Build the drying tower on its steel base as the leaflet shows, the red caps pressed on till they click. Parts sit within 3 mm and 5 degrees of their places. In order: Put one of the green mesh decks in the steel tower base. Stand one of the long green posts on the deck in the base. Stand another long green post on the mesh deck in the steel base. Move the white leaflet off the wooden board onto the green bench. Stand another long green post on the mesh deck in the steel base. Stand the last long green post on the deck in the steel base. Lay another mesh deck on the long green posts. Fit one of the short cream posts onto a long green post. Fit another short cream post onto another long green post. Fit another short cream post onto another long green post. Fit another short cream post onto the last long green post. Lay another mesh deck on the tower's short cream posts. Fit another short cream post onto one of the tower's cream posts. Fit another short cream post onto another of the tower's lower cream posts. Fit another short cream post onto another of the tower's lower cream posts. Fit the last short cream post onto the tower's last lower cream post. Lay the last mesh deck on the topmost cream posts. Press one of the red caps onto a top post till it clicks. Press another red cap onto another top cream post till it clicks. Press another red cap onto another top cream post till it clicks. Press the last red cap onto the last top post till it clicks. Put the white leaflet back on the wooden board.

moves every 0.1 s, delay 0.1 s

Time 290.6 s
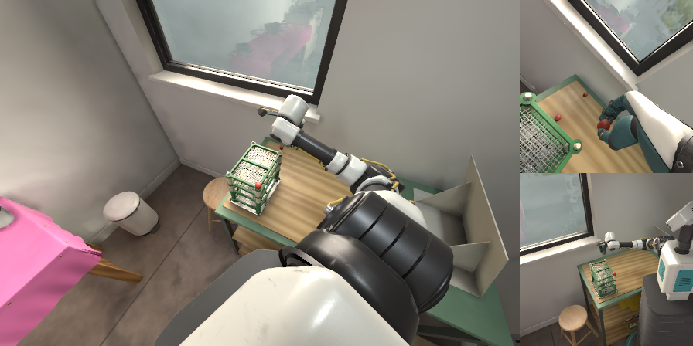C551 R529619392502600500526500597012t515533624i524559625m505561625r490543556l478542551e578596315 E460552

R483504475500499501500t503530487i497484494m500485493
R488508485t503531486i497483493m500484492
R494507493t502524491i498487495m500488494
Rt502521492i497488496m500489495
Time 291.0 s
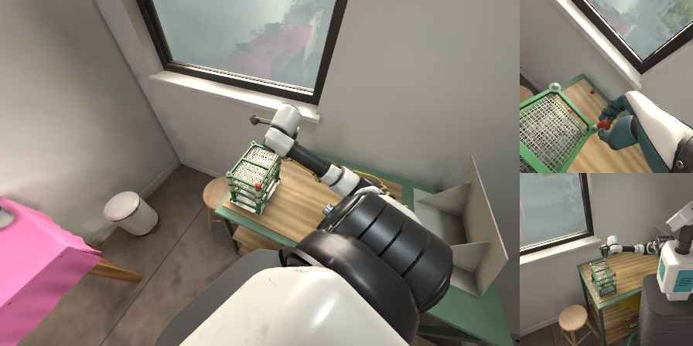C551 R523621383501600500525500597011t514534624i524558625m506561625r490543556l478542551e574603310 E460552

hold
Rt503522492
hold
R498499500500500501500
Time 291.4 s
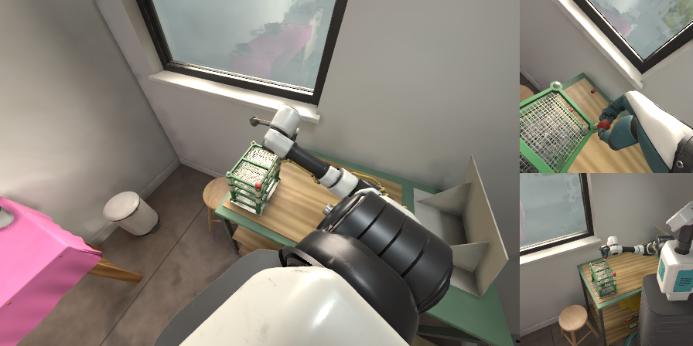C551 R523622383501600500525500597012t514533624i523559626m505561625r490543556l478542551e573604310 E460552

R497501500501500503500
R497502500502499504500
R497501500502500504500
R497502500502500504500
